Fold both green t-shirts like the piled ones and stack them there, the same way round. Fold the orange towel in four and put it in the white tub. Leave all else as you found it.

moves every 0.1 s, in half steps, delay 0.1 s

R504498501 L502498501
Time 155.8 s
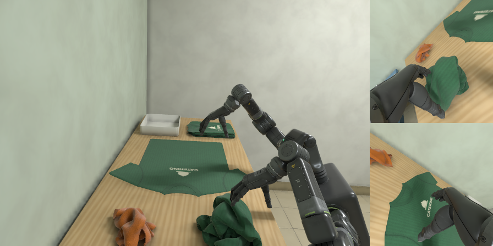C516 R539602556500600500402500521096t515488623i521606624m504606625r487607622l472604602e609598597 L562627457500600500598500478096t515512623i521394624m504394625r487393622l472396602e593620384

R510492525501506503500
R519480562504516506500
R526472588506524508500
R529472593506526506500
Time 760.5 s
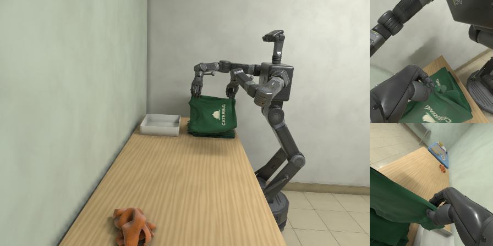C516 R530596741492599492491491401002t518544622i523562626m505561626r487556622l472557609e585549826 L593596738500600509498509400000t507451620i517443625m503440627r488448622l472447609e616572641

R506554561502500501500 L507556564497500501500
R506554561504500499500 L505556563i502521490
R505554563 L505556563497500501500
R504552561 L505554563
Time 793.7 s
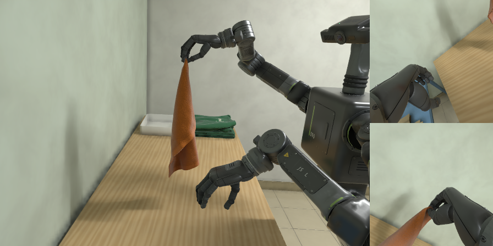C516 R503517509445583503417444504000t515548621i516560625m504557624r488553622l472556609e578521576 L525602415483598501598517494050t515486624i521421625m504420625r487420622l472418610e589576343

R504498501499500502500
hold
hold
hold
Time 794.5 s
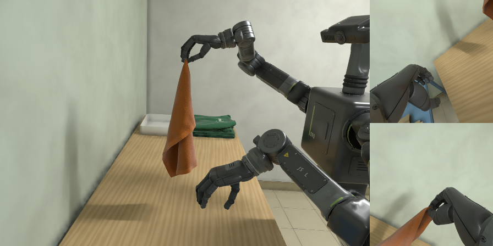C516 R503517509444583502417444504000t515548621i516560625m504557624r488553622l472556609e578521576 L525602415483598501598517494050t515486624i521421625m504420625r487420622l472418610e589576343

hold
hold
hold
hold
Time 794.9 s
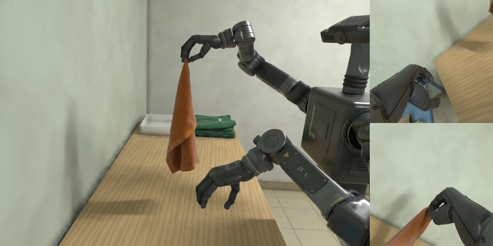C516 R503517509444583502417444504000t515548621i516560625m504557624r488553622l472556609e578521576 L525602415483598501598517494050t515486624i521421625m504420625r487420622l472418610e589576343

hold
hold
hold
hold
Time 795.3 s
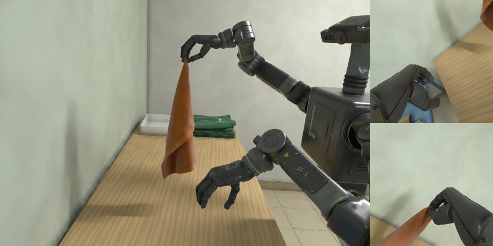C516 R503517509444583502417444504000t515548621i516560625m504557624r488553622l472556609e578521576 L525602415483598501598517494050t515486624i521421625m504420625r487420622l472418610e589576343

hold
hold
hold
hold
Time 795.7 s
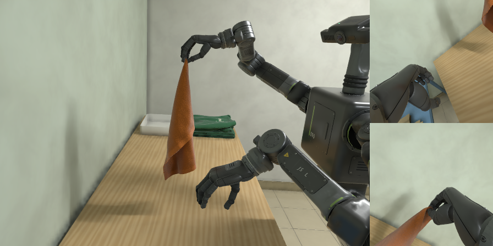C516 R503517509444583502417444504000t515548621i516560625m504557624r488553622l472556609e578521576 L525602415483598501598517494050t515486624i521421625m504420625r487420622l472418610e589576343

hold
hold
hold
hold
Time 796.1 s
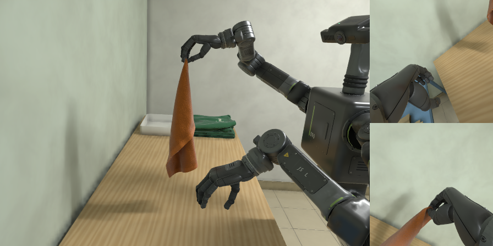C516 R503517509444583502417444504000t515548621i516560625m504557624r488553622l472556609e578521576 L525602415483598501598517494050t515486624i521421625m504420625r487420622l472418610e589576343

hold
hold
hold
hold
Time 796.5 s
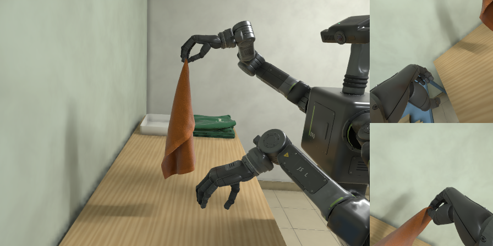C516 R503517509444583502417444504000t515548621i516560625m504557624r488553622l472556609e578521576 L525602415483598501598517494050t515486624i521421625m504420625r487420622l472418610e589576343

hold
hold
hold
hold
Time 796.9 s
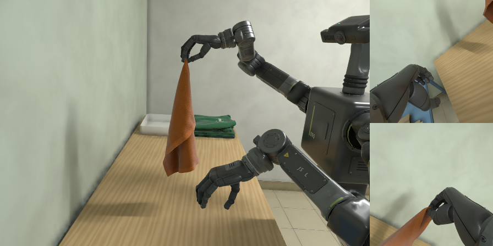C516 R503517509444583502417444504000t515548621i516560625m504557624r488553622l472556609e578521576 L525602415483598501598517494050t515486624i521421625m504420625r487420622l472418610e589576343

hold
hold
hold
hold
